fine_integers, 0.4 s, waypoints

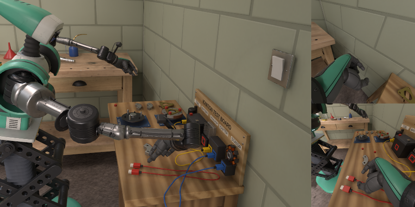R 503 -372 52, -58 18 -79, 30 95 0, 15, tips 15 26 124, 15 69 125, 6 44 74, -10 40 66, -22 39 60. L 560 410 142, 61 -36 -71, -50 -86 1, 15, tips 14 -26 124, 15 -68 125, 7 -43 74, -10 -41 66, -22 -39 60. Base. Camera 311 -1246 598, 21 91 -36, 98 -21 3
50267,-37201,5208,-3788,-24574,-1292,1546,1466,2561,12434,1540,6851,12517,633,4362,7410,-981,4016,6582,-2157,3933,5952,55965,40963,14152,26340,-7077,10897,1478,1446,-2587,12394,1530,-6796,12517,661,-4334,7411,-981,-4059,6606,-2156,-3863,5984,0,0,0

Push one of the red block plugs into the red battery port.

47111,-36202,2980,-3923,-24530,-1346,1449,1417,2646,12469,1529,6810,12510,633,4414,7312,-991,4059,6526,-2144,3922,5969,55989,40932,14147,26425,-7007,10881,1517,1372,-2583,12376,1519,-6768,12515,652,-4360,7374,-983,-4060,6614,-2135,-3865,5992,10,9,3
